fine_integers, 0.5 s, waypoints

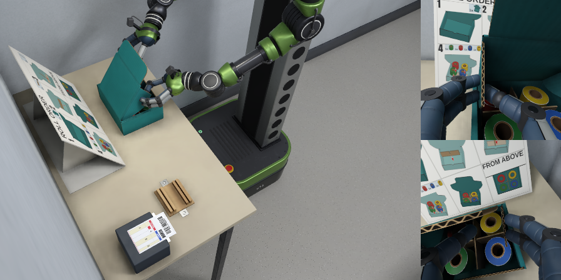R 525 -68 171, 77 2 -63, -12 -98 -17, 37, tips 0 -27 145, 12 26 146, -12 27 147. L 536 73 130, 96 -17 -21, -17 -98 0, 0, tips 0 -5 140, 12 -20 145, -12 -20 145. Base. Camera 879 905 1152, -35 -46 -82, -84 54 6
52462,-6756,17114,-27330,2754,-12947,3674,0,-2741,14531,1151,2618,14643,-1151,2667,14667,53555,7269,12980,23545,-2033,18987,0,0,-466,13964,1151,-2035,14538,-1151,-2009,14541,0,0,0

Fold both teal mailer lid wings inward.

45179,-7497,19724,-25518,1221,-15406,4379,0,-3141,14531,1151,3015,14642,-1152,3015,14620,52650,7532,11100,22036,-1909,20616,0,0,-1652,13261,1151,-205,13925,-1151,-395,13920,5,-13,-3
